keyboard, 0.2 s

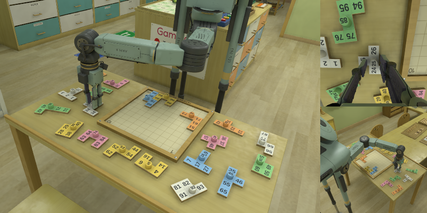R -223 568 845, 0 100 0, 84 0 -54, 34. Base. Camera 603, 4 56 83, 100 -8 0

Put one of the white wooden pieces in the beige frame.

> f2 s1 x21
